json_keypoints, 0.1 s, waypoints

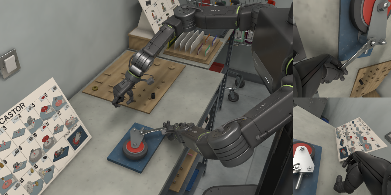R 626 -83 141, 0 0 -100, 90 43 0, 15, tips 14 20 91, 14 59 91, 5 36 62, -9 34 56, -18 33 50. L 450 -50 66, 26 -97 1, 0 1 100, 0, tips 13 -48 101, 20 -42 104, 4 -34 101, -8 -36 47, -18 -35 43. Base. Camera 580 904 938, -4 -79 -61, -100 5 0
{"right": {"points": [625.4, -83.4, 261.0, 609.7, -90.8, 140.9, 641.3, -75.8, 141.0], "thumb": [14.2, 19.9, 90.7], "index": [14.0, 58.7, 91.5], "middle": [5.1, 36.2, 62.0], "ring": [-8.8, 33.5, 55.5], "little": [-18.1, 32.6, 49.9]}, "left": {"points": [418.8, 66.0, 64.9, 449.5, -50.0, 75.7, 449.6, -50.1, 55.7], "thumb": [13.4, -47.8, 101.1], "index": [20.3, -41.8, 103.9], "middle": [4.5, -34.3, 100.9], "ring": [-8.5, -35.9, 47.1], "little": [-18.3, -35.5, 43.0]}, "base": [0.0, 0.0, 0.000]}

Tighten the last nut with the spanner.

{"right": {"points": [625.8, -82.9, 261.0, 609.3, -90.6, 141.1, 641.7, -75.3, 141.0], "thumb": [13.4, 20.1, 90.5], "index": [14.0, 58.9, 91.5], "middle": [5.2, 36.7, 61.2], "ring": [-8.8, 33.6, 55.5], "little": [-17.9, 32.6, 50.0]}, "left": {"points": [417.0, 69.9, 64.4, 448.4, -45.9, 75.0, 448.4, -45.9, 54.7], "thumb": [19.3, -68.6, 87.2], "index": [16.8, -31.7, 99.0], "middle": [3.6, -29.3, 97.9], "ring": [-8.5, -35.8, 46.8], "little": [-18.0, -35.5, 43.1]}, "base": [-0.1, 0.0, 0.000]}
